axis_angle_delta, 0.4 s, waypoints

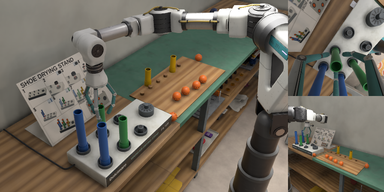R 633 -157 991, -3 2 -100, -79 61 3, 48, tips 0 -31 200, 26 15 200, -26 15 200. Base. Camera 578 773 1742, -10 -80 -58, -99 12 1

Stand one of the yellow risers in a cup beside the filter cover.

position: -0.6 -0.9 8.3; rotation: 0.32 -0.95 -0.06 0.1; gripper: 6.3; thumb: 0.0 -0.7 0.0; index: 0.7 0.4 0.0; middle: -0.7 0.4 0.0
base: 0.0 0.0 0.0
